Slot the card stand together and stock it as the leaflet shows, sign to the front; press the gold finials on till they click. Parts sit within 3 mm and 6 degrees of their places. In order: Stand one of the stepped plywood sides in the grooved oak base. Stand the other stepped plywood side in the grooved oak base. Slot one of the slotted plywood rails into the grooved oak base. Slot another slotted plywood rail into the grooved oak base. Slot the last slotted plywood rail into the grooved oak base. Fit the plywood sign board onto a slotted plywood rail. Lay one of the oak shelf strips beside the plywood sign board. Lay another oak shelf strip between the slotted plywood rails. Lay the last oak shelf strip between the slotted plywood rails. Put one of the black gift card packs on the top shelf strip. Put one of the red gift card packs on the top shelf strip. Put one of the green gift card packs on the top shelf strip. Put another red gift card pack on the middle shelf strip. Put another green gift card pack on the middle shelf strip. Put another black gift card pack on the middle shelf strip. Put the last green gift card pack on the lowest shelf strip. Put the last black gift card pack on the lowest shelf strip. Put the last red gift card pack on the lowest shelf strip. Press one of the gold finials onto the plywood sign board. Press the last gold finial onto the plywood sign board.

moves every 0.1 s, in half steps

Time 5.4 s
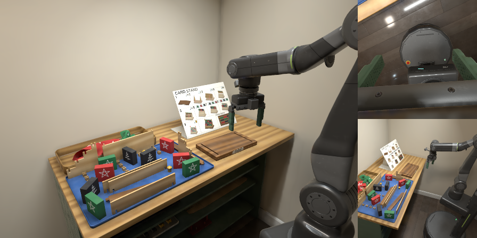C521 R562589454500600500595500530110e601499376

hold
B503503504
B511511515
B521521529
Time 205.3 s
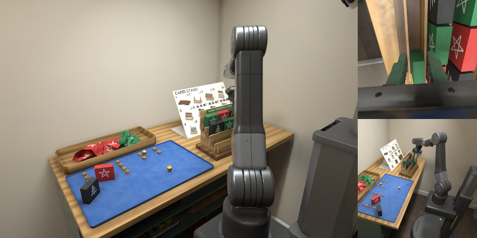C521 R568607525490599511440485579031e553510438

R387498432497486498500
R387502432497486498500
R387506432498486499500
R386508434498486499500
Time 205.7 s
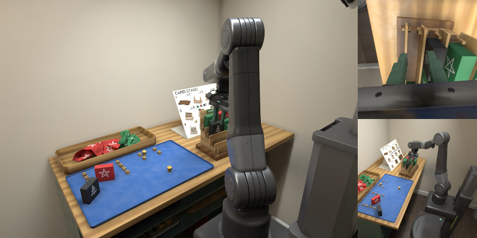C521 R543608510492599509432488572031e545505425

R387510432497486498500
R386510434497486498500
R386512434497486501500
R386514434497486501500
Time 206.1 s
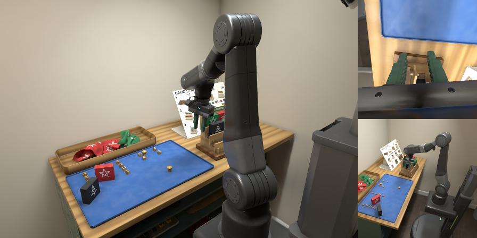C521 R519610496492600506424490565031e539503416

R386516434498486499500
R386516434498486499500
R386516434498486499500
R387518435498486499500
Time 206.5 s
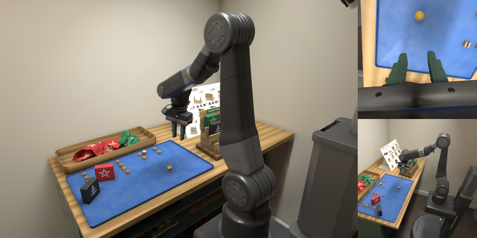C521 R494614482494600505418493556031e533503412

R387518435498486499500
R387516435497486498500
R384516435496486499500
R384518435497486501500
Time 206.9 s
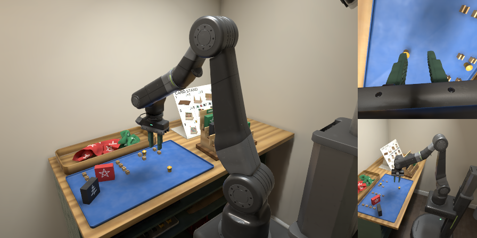C521 R469618468496600502412495547031e523504411

R386518437498486499500
R387518435498486499500
R386518437498486499500
R386516437498486499500
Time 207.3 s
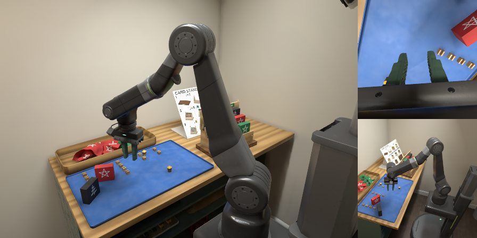C521 R445622454498600502408497538031e509508409

R386518437498486499500
R387518435498486499500
R392516438498486499500
R401514444498488499500
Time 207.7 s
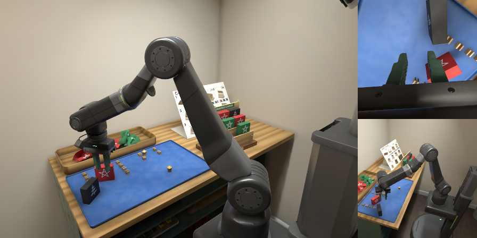C521 R421625440500600501404499528031e494516406

R419512456498490499500
R446508469
R472504484499496502500
R490500493
